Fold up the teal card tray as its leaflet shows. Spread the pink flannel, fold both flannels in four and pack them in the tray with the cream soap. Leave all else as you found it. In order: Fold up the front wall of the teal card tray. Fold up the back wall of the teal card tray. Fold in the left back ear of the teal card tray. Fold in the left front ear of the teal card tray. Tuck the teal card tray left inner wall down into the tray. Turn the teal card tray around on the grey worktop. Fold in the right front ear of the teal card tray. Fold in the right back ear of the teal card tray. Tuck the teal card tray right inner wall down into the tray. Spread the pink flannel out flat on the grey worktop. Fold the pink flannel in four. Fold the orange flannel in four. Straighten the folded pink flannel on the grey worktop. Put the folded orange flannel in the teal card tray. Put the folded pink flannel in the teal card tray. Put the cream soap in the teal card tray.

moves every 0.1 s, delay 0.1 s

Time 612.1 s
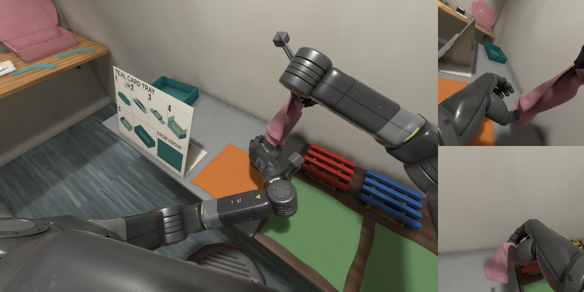C553 R558586364492590543590487542000t511546621i517559626m503559626r487552622l472554610e600568288 L543621345552535578582503443042t515482624i521425625m504425625r487424621l473422609e464624282 E514552

Li500501500m500501500l500501500e496478537
L503500503500498500500t500497500i500502500r500501500e506479529
L509499508501493500500t501492499i500504499m500502499e520482517
L513499511502492500500t500498500i500501500m500501500e527488505
L512499510501494501500t500501500r500501500
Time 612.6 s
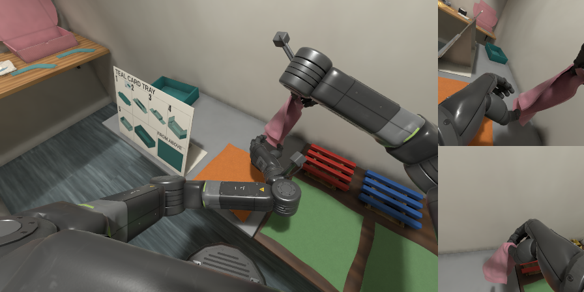C553 R558586364492590543590487542000t511546621i517559626m503559626r487552622l472554610e600568288 L544621346549534580584503447038t515479624i521427625m504426625r487425621l473423609e466615297 E514552

L509499510500497501500
L507499511
L507499511
L507499510e508491506
L506499509e507489508
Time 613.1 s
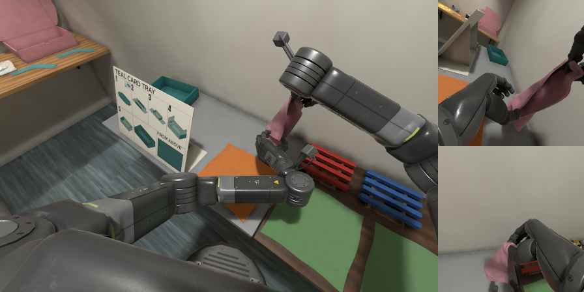C553 R558586364492590543590487542000t511546621i517559626m503559626r487552622l472554610e600567288 L549621352544534583587505452039t515480624i521426625m504426625r487426621l473423609e474612297 E514552

L505499508e506490508
L504500507e505493505
L503500506e505495503
L501499505
L500499502
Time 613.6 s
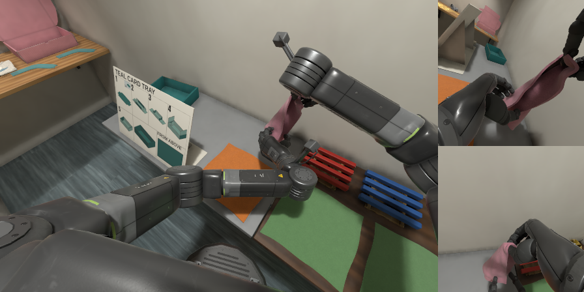C553 R558586364492590543590487542000t511546621i517559626m503559626r487552622l472554610e600568288 L552621356544534583587505452039t515480624i521426625m504426625r487426621l473423609e477608300 E514552

L500499501
hold
hold
L498499499
hold
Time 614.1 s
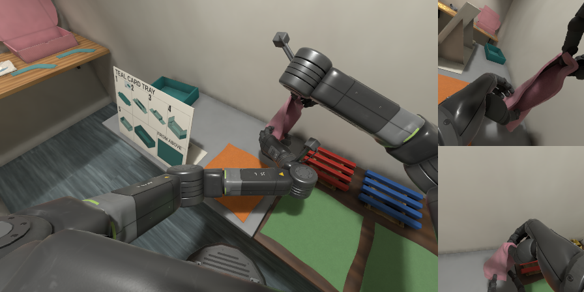C553 R558586364492590543590487542000t511546621i517559626m503559626r487552622l472554610e600568288 L553621357544534583587505451039t515480624i521426625m504426625r487426621l473423609e477608300 E514552

hold
L499499499
hold
hold
hold
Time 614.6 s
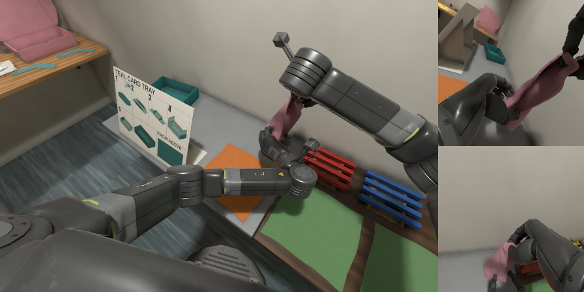C553 R558586364492590543590487542000t511546621i517559626m503559626r487552622l472554610e600568288 L553622357544534583587505451039t515480624i521426625m504426625r487426621l473423609e477608300 E514552

hold
hold
hold
hold
hold
hold
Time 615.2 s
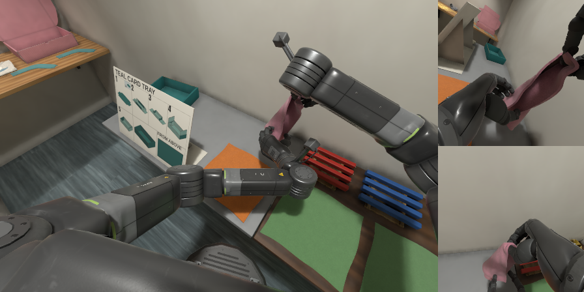C553 R558586364492590543590487542000t511546621i517559626m503559626r487552622l472554610e600568288 L553622357544534583587505451039t515480624i521426625m504426625r487426621l473423609e477608300 E514552

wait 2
Lr500503500l500503500
L498499500t501491498i500505499m500503499r500506500l500507500
L497499500t502479495i499512498m500506498
L497498500t503468489i499517495m500509497r500504500
L497498500t502472490i499516496m500509498r500503500l500503500
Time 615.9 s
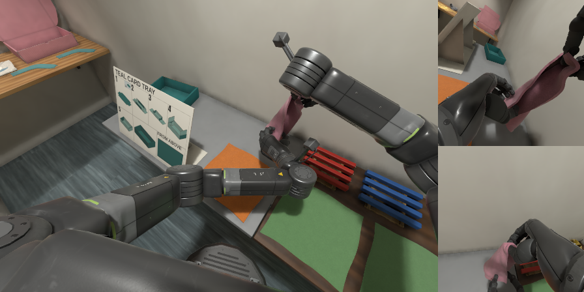C553 R558586364492590543590487542000t511546621i517559626m503559626r487552622l472554610e600568288 L552622357544534583587505451026t516471623i521431625m504429624r487431621l473429609e477608300 E514552

L497498500i500512497m500508499r500505500l499505500
L497499501t501488495m500507499r500505500l499505500
L497499500t501487495i500512497m500506500r500506500l500506500
L497499500t501488495r500505500l500505500
L497499500t501487495i500514496m500504500r500505500l500505500
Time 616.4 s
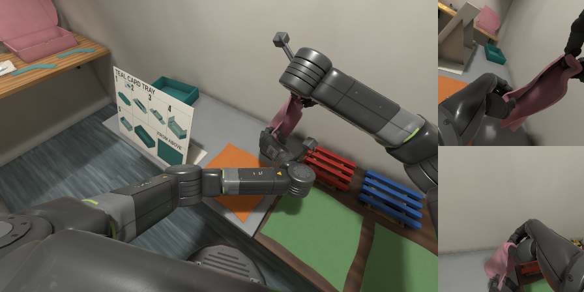C553 R558586364492590543590487542000t511546621i517559626m503559626r487552622l472554610e600568288 L551621358544534583587504451000t517453618i521440624m504442623r487438622l472436609e476608301 E514552

Lt501488495m500504499r500504500l500504500
L497499500t501486494i499515495m500504499r500504500l500504500
L497498500m501504499
L497498500t501484492i498517494m501505499r500502500l500502500
L498498500t502482491i499518493m501506498r500502500l500502500
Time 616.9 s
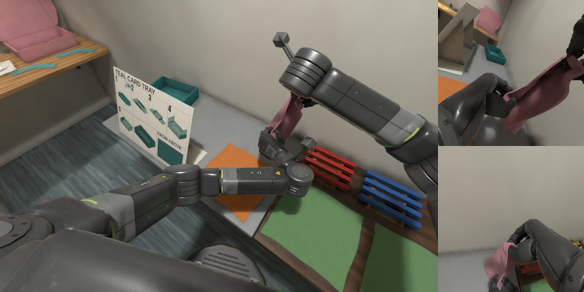C553 R558586364492590543590487542000t511546621i517559626m503559626r487552622l472554610e600568288 L551621358544534583587505451000t517453619i521440625m504444623r487444622l472442609e475608301 E514552

L497499500t502481490i499519493
L497499500t502480490m500506498r500502500l500502500
L497499500i500520492
Lt502479489i500520492m500507497
Lt502479489i499521492r500502500l500501500
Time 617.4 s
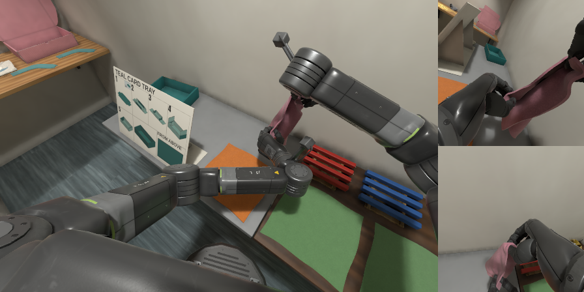C553 R558586364492590543590487542000t511546621i517559626m503559626r487552622l472554610e600568288 L550621359544534583587505451000t518453620i522440625m504444624r487447622l472445609e474608301 E514552

Lm501507497l500502500
Lm501507497
Lt502478488i499521491
Lm500507497
hold
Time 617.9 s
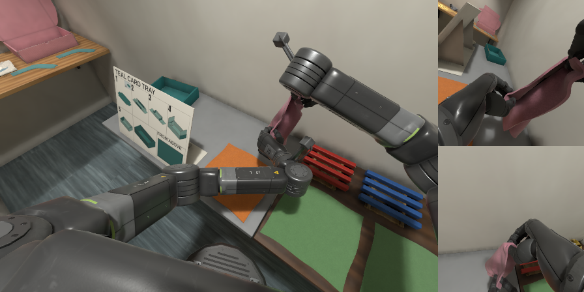C553 R558586364492590543590487542000t511546621i517559626m503559626r487552622l472554610e600568288 L550621359544534583587505451000t516453620i520441626m504445624r487448622l473447609e474608301 E514552

Li500522491r500501500
Lm501507497
hold
Ll500501500
hold
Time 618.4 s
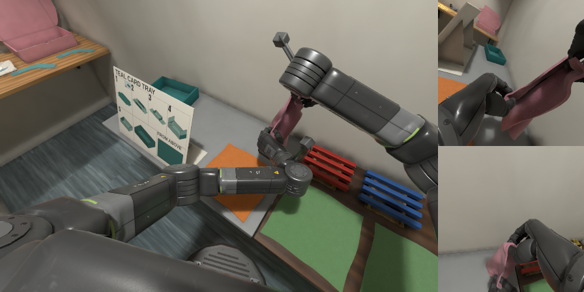C553 R558586364492590543590487542000t511546621i517559626m503559626r487552622l472554610e600568288 L550621359544534583587505451000t516453621i519441626m504446624r487449622l473447609e474608301 E514552

hold
hold
L497498499500501500500
L494497498500502500500
L490495497499504500500
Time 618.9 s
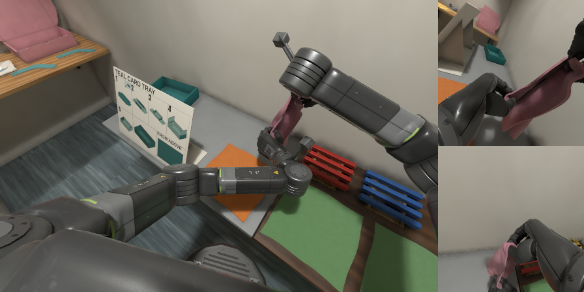C553 R558586364492590543590487542000t511546621i517559626m503559626r487552622l472554610e600568288 L550621359545534582587505451000t516453621i519441626m504446624r487449622l473447609e474608301 E514552

L488494496498505501500
L487494496497505501500
L487494496498505501500
L487494496498506501500e480507501
L487493496498506501500e480508498
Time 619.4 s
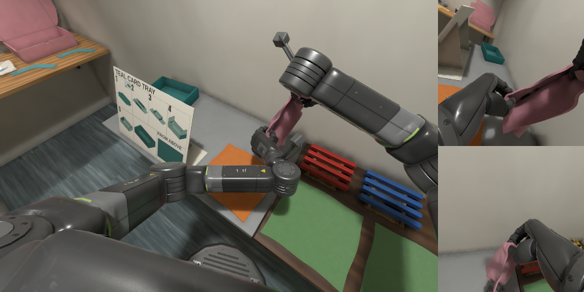C553 R558586364492590543590487542000t511546621i517559626m503559626r487552622l472554610e600568288 L545619357551538577583504444000t516453621i519441626m504446624r487449622l473447609e466610304 E514552

L489494496498504501500
L492495497499503501500
hold
hold
L499499499
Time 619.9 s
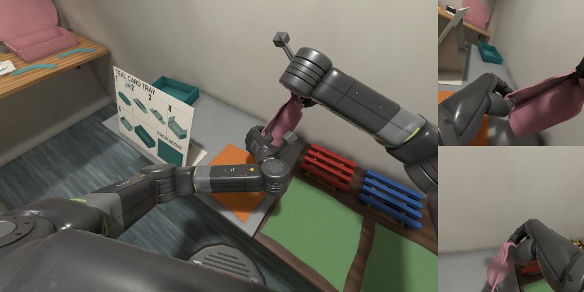C553 R558586364492590543590487542000t511546621i517559626m503559626r487552622l472554610e600568288 L541617355555541573579504439000t516453621i519441626m504446624r487449622l473447609e459612304 E514552

hold
hold
hold
hold
hold
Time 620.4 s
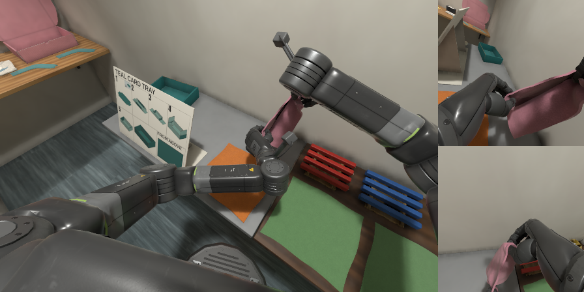C553 R558586364492590543590487542000t511546621i517559626m503559626r487552622l472554610e600568288 L541617355555541573579504439000t516453621i519441626m504446624r487449622l473447609e459612304 E514552

hold
hold
hold
hold
hold
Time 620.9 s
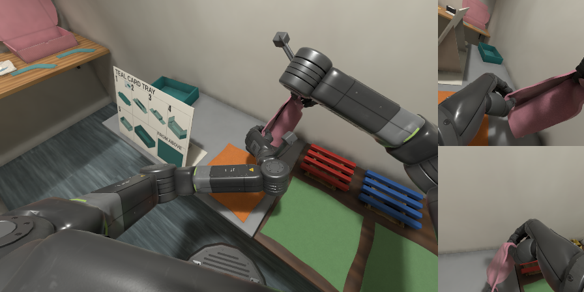C553 R558586364492590543590487542000t511546621i517559626m503559626r487552622l472554610e600568288 L541617355555541573579504439000t516453621i519441626m504446624r487449622l473447609e459612304 E514552

hold
hold
hold
hold
hold
hold
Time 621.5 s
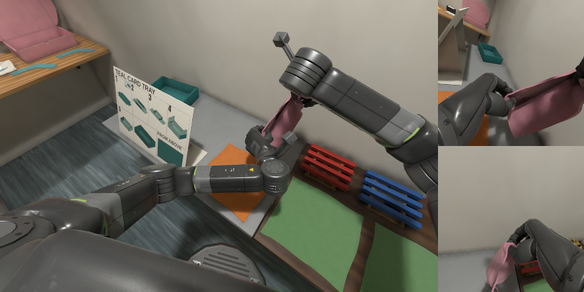C553 R558586364492590543590487542000t511546621i517559626m503559626r487552622l472554610e600568288 L541617355555541573579504439000t516453621i519441626m504446624r487449622l473447609e459612304 E514552

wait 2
L499498499500501500500
R501499498501497501500 L497496501499504502500
R503499496503494502500 L494494504498507503500
R505500496504493502500 L492493505498509504500
R505500495504493502500 L493493505498510505500
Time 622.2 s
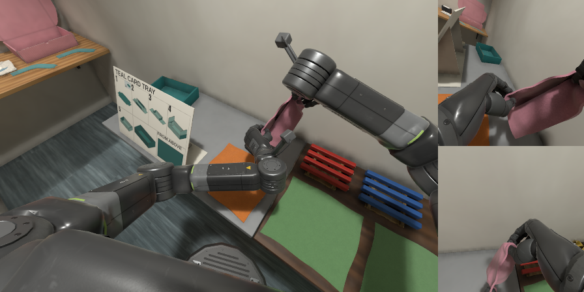C553 R558586363490589544588488545000t512546621i517559626m503559626r487552622l472554610e602568287 L540617356557543570576505435000t516453621i519441626m504446624r487449622l473447609e456611305 E514552

R505500496504493502500 L493493505497511505500
R504500496504492503500 L493493505497510505500
R504499496503492503500 L493493505497510505500m501507496e481489511
R504500496503492503500 L493493505498510505500e481487512
R504500496504493502500 L494492505498510505500
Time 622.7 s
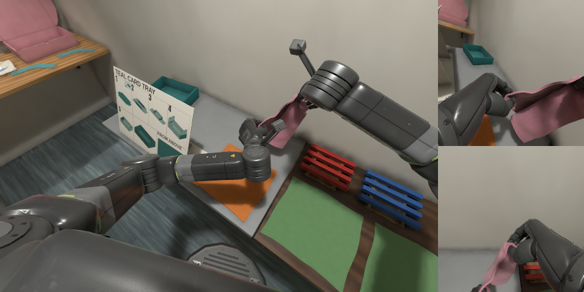C553 R561586362480586548582488556000t512545621i517559626m503558626r487552622l472554610e610571279 L538614358564551558563507423000t516453621i519441626m504446624r487449622l473447609e447607309 E514552

R504500496504492502500 L494492505497510505500
R503500496504492502500 L494492505497510505500
R503500496504492503500 L494492505497510505500
R503500497504493503500 L495492505498510505500
R504499497503493503500 L495491506498510505500
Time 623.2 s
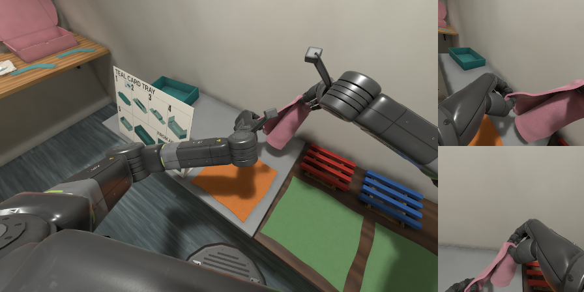C553 R562587361470582550575487565000t512545621i517559626m503558626r487552622l472554610e616573272 L535611360568559544549508413000t516453621i519441626m504446624r487449622l473447609e438601314 E514552

R503500497503492502500 L495492505497510505500
R503500497504492502500 L496492505497510505500
R502500497503494502500 L496492504497510505500
R502499497 L496492505498510505500
R501500497501498501500 L496491505499509506500e491482509
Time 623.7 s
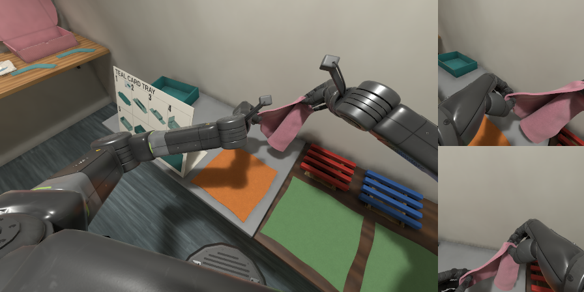C553 R564587360461577550567486573000t512545621i517559626m503558626r487552622l472554610e621574264 L534608363569567530533508406000t516453621i519441626m504446624r487449622l473447609e432595317 E514552

R501500497501498501500e504497494 L496491504500508507500
R501500497501497500500 L497491504501507508500
R502499497501497500500 L498492504501506508500
L498492504501506507500
R502499498501498501500 L498491504502506507500
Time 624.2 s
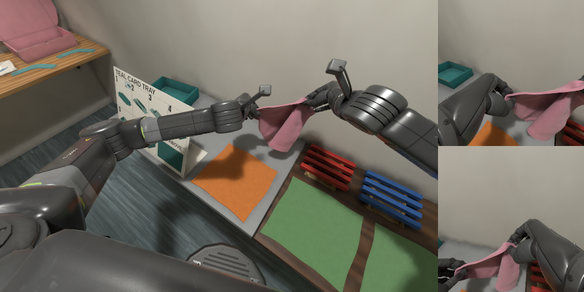C553 R565588359459576549564486576000t512545621i517559626m503558626r487552622l472554610e623573261 L532605365563575521519511402000t516453621i519441626m504446624r487449622l473447609e429587321 E514552

R501499498501498501500 L498491504502507507500
R501500497501498501500 L498491505502507508500
R500500497501498501500 L499491505501506508500
R501500497501497500500 L499490505501506507500
R501500497501497500500 L500490505501506507500
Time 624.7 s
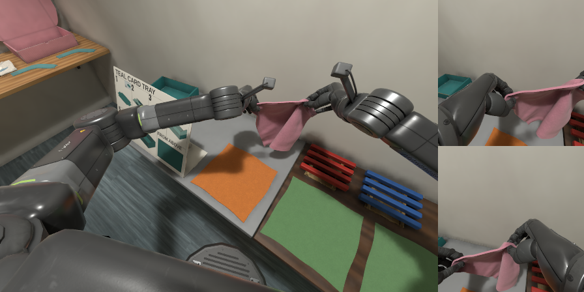C553 R566588358456575549562486577000t513545621i517559626m503558626r487552622l472554610e625574259 L531602367555582516507515401000t517453621i519441626m504446624r487449622l473447609e429581323 E514552

R501500497 L499491505501506507500
R500500498500498501500 L500490505502507508500
R501500498501498501500 L500491505502507508500
R501500498501497501500 L500490505502506507500
R500500497 L500491505501506507500
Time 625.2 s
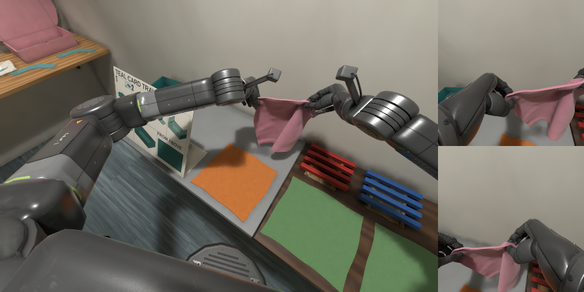C553 R566589357453574548559485580000t513545621i517559626m503558626r487552622l472554610e626574256 L531598370546588513494517402000t517453621i519441626m504446624r487449622l473447609e430574326 E514552

R500500498501498500500 L501490505501506507500
R499500498501498500500 L501490505501507508500
R500500498501497501500 L501490505501507508500e506483505
L501489505502506507500
R500500498501498501500 L501490505502506507500
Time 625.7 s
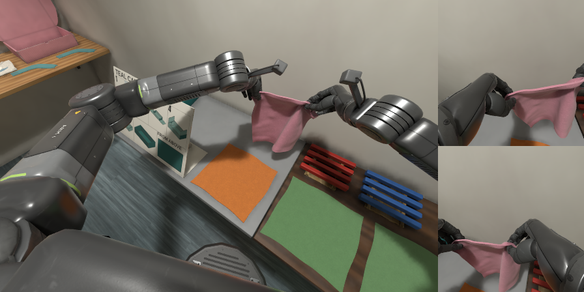C553 R566589357451573547555485582000t513545621i517559626m503558626r487552622l472554610e627574254 L532594373536593510481517403000t517453621i519441626m504446624r487449622l473447609e433568328 E514552

R499500498501498500500 L502490504501506507500
L501493503
R499499499500499500500
R499499499
L498499499501500500500
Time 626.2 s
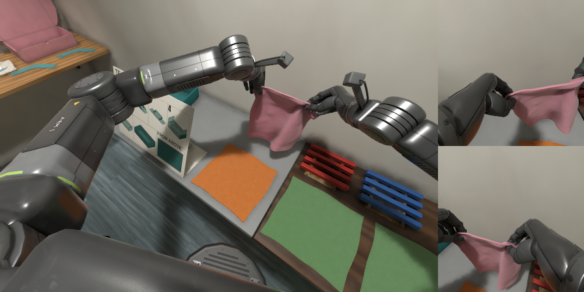C553 R567590356449573546553484583000t513545621i517559626m503558626r487552622l472554610e627574253 L533591375528596509473517405000t517453621i519441626m504446624r487449622l473447609e435563329 E514552

hold
hold
hold
hold
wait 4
R498503498501502502500 L501496498
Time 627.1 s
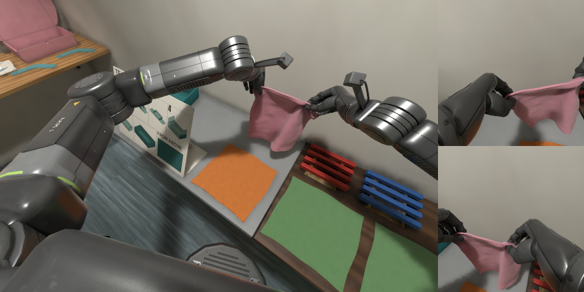C553 R567590356449573546553484583000t513545621i517559626m503558625r487552622l472554610e627574253 L532591375528596509473517405000t517453621i519441626m504446624r487449622l473447609e435563329 E514552

R497508496502503504500 L503493497500499501500
R496512495502504506500 L505491496500499502500
R497511495502504506500 L505491496500498502500
R497511495502504506500 L505492496
R496510495502504506500 L504492497500499501500
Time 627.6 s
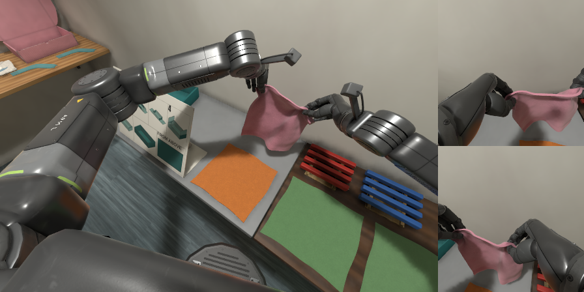C553 R566594355446567551559487580000t513545621i517559626m503558626r487552622l472554610e627578251 L534588374526596510474517405000t517453621i519441626m504446624r487449622l473447609e438561330 E514552

R496510496502504506500 L503492497500499502500
R496509496502504505500 L504492496
R496510496502504505500 L504492496500499501500
R496510496502504506500e497510496 L504493497500498501500
R496509496502504506500e497509496 L504493497500498502500
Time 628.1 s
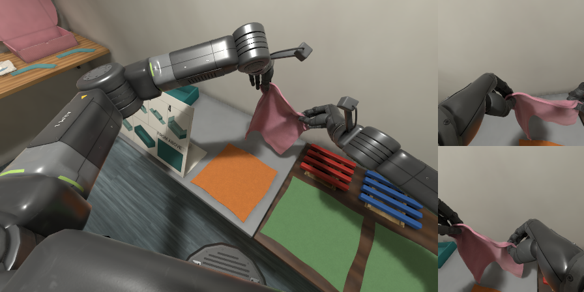C553 R564599353444560557565490575000t513545621i517559626m503558626r487552622l472554610e625584248 L537585373523597510476516404000t517453621i519441626m504446624r487449622l473447609e442559330 E514552

R496508496502504506500 L504493496
R496507496502505506500 L504493496500499501500
R496506496502505505500 L503493497500499501500
R495506496503504505500 L503494497500498501500
R494507497503504504500 L503494497
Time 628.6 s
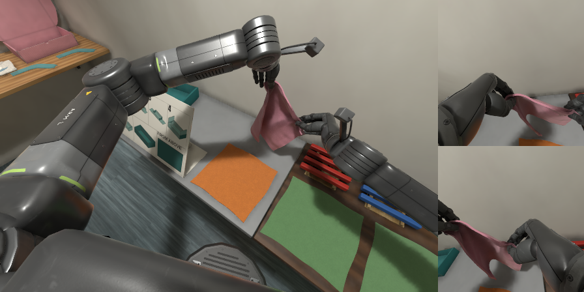C553 R563603352443553562571494570000t513545621i517559626m503558626r487552622l472554610e624589246 L539582372521597510477515404000t517453621i519441626m504446624r487449622l473447609e446556331 E514552

R494506497503504504500 L504494497500499501500
R494505498503504503500 L503494497500499501500
R493505498503504503500 L503494497500499501500
R492506499503504503500 L503494497
R491505499503504504500 L503494497500499501500
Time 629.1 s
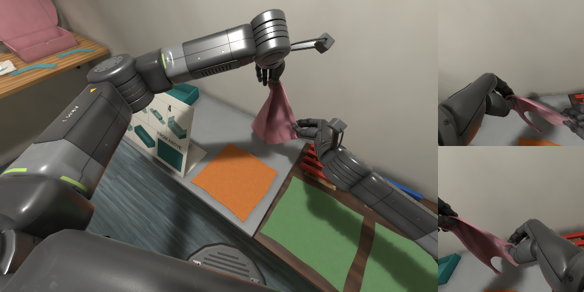C553 R560606351444546569576495565000t513545621i517559626m503558626r487552622l472554610e620596244 L541580371519598511479515403000t517453621i519441626m504446624r487449622l473447609e449555331 E514552

R491505500503504504500 L503494497500498501500
R491505500503504504500 L503494497
R491505500503504503500 L503495497
R490504500503504503500 L503495497500499500500
R489504501503504504500e487512504 L503495497500498501500
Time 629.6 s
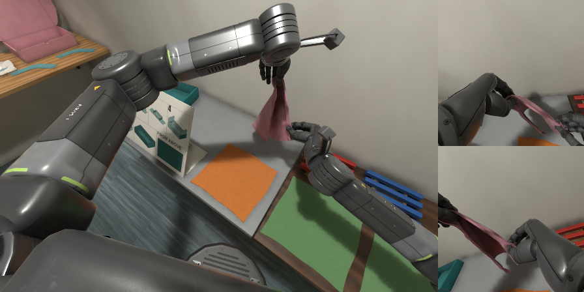C553 R557609352446539575580497559000t513545621i517559626m503558626r487552622l472554610e615603244 L543578370518598511481514403000t517453621i519441626m504446624r487449622l473447609e453553331 E514552

R489504502503504504500 L503495497
R489504501503504503500 L503495497
R489503501503505503500 L503495497500499500500
R489502501503504503500 L503495497
R492501501 L501496498500499500500
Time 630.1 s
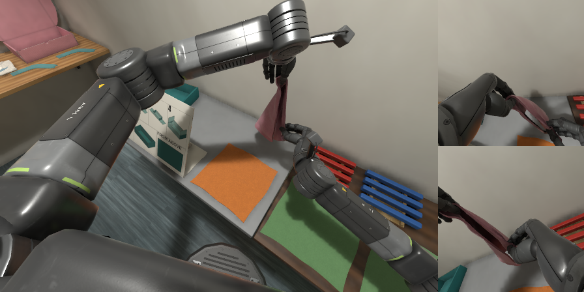C553 R552611353450532580585499553000t513545621i517559626m503558626r487552622l472554610e608609245 L546576368516598511483514402000t517453621i519441626m504446624r487449622l473447609e456551330 E514552

R496500500500501501500
hold
hold
hold
hold
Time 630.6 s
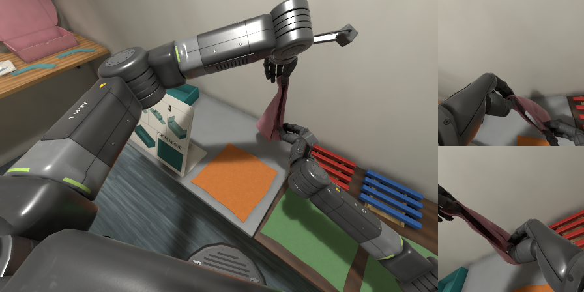C553 R551611354450531581585500552000t513545621i517559626m503558626r487552622l472554610e605612246 L546576368516598511484514402000t517453621i519441626m504446624r487449622l473447609e457551330 E514552

hold
hold
hold
hold
hold
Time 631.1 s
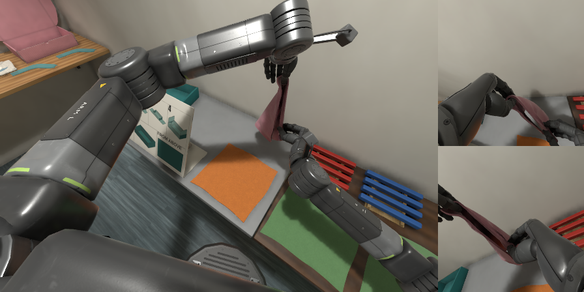C553 R551611354450531581585500552000t513545621i517559626m503558626r487552622l472554610e605612246 L546576368516598511484514402000t517453621i519441626m504446624r487449622l473447609e457551330 E514552

hold
hold
hold
hold
hold
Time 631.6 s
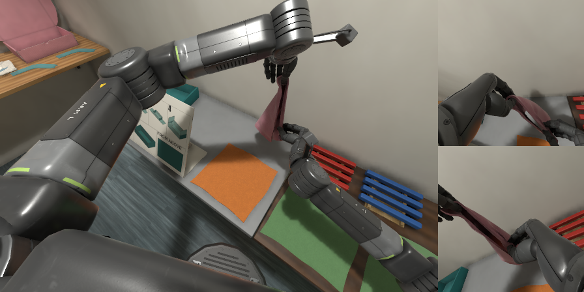C553 R551611354450531581585500552000t513545621i517559626m503558626r487552622l472554610e605612246 L546576368516598511484514402000t517453621i519441626m504446624r487449622l473447609e457551330 E514552

hold
hold
hold
hold
hold
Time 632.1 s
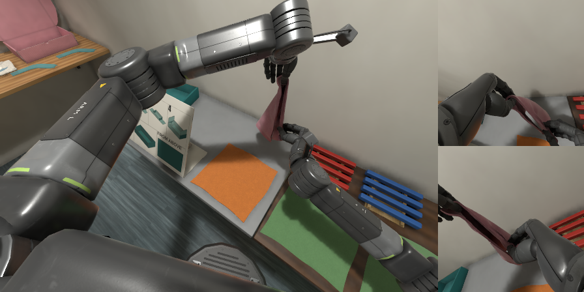C553 R551611354450531581585500552000t513545621i517559626m503558626r487552622l472554610e605612246 L546576368516598511484514402000t517453621i519441626m504446624r487449622l473447609e457551330 E514552

hold
hold
hold
hold
hold
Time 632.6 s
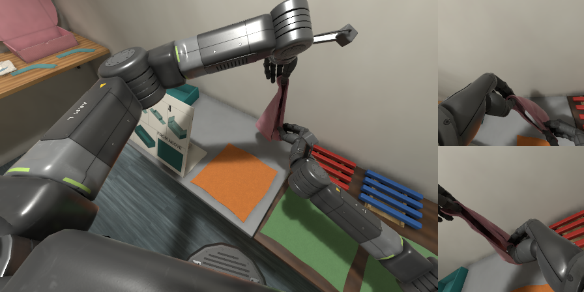C553 R551611354450531581585500552000t513545621i517559626m503558626r487552622l472554610e605612246 L546576368516598511484514402000t517453621i519441626m504446624r487449622l473447609e457551330 E514552

hold
hold
hold
R500499499t506523489
R501500500t505512495i503486495m501494497r500503500l500503500
Rt503497502i503495499m501499499r500507500l500506500
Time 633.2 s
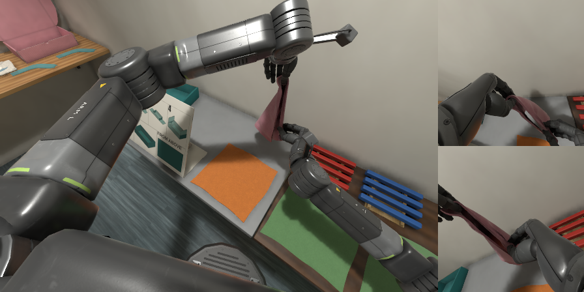C553 R551611354450531581585500552000t513545621i517559626m503558626r487552622l472554610e605612246 L546576368516598511484514402000t517453621i519441626m504446624r487449622l473447609e457551330 E514552

R501499500t502489503i503500499m501501499r500508499l500507500
R501499500t501485503i501502499m501504499r500508499l500506500
R501498501t500488502i501500499m500502499r500503500
R501498501t500489501i501505500m500505500r500506500l500506500
R501498501t500497500i500503500m500503500r500503500
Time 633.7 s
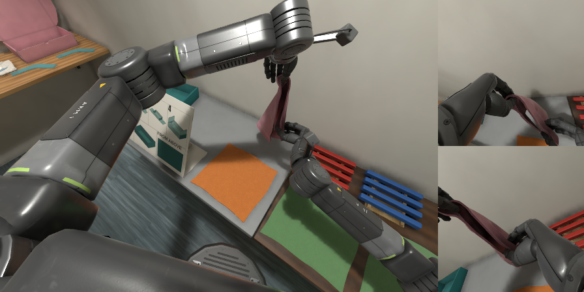C553 R552611354450531581585500552014t515532624i521561625m504561625r487561621l472562610e606611246 L546576368516598511484514402000t517453621i519441626m504446624r487449622l473447609e457551330 E514552

Rt500496500i500506500m500506500r500506500l500507500
R501499500t500499500i500503500m500503500r500503500l500503500
R501498500t500496500i500506500m500505500r500506500l500505500
R501499500
hold
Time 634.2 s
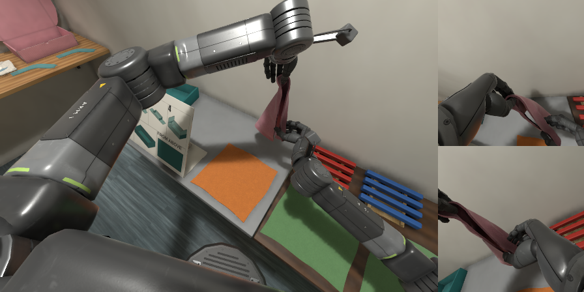C553 R553611355450531581585500552026t515526624i521567625m504567625r487567621l472569610e606611246 L546576368516598511484514402000t517453621i519441626m504446624r487449622l473447609e457551330 E514552

R499499500
hold
hold
hold
hold
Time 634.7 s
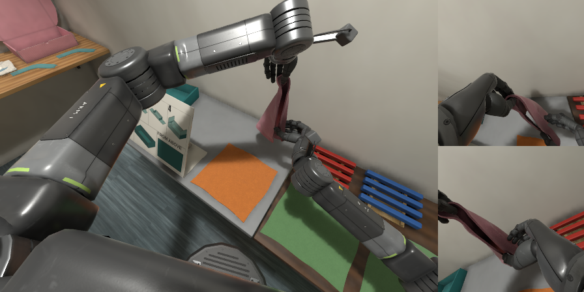C553 R553611355450531581585500552031t515524624i521570625m504570625r487571621l472572610e606611246 L546576368516598511484514402000t517453621i519441626m504446624r487449622l473447609e457551330 E514552

hold
hold
hold
hold
hold
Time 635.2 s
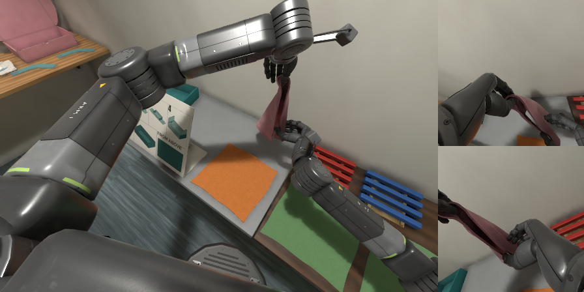C553 R553611355450531581585500552031t515524624i521570625m504570625r487571621l472572610e606611246 L546576368516598511484514402000t517453621i519441626m504446624r487449622l473447609e457551330 E514552

hold
hold
hold
hold
hold
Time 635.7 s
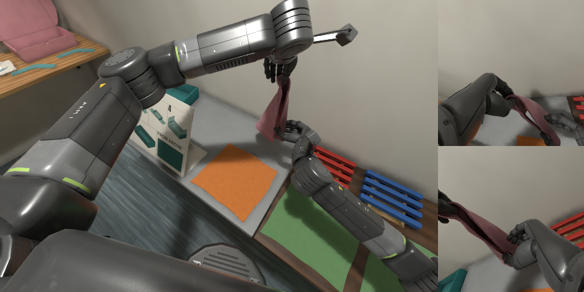C553 R553611355450531581585500552031t515524624i521570625m504570625r487571621l472572610e606611246 L546576368516598511484514402000t517453621i519441626m504446624r487449622l473447609e457551330 E514552

hold
hold
hold
hold
hold
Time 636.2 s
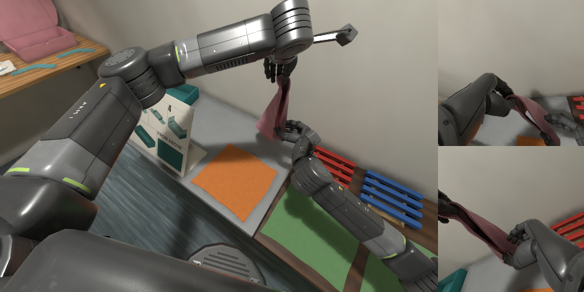C553 R553611355450531581585500552031t515524624i521570625m504570625r487571621l472572610e606611246 L546576368516598511484514402000t517453621i519441626m504446624r487449622l473447609e457551330 E514552

hold
hold
hold
hold
hold
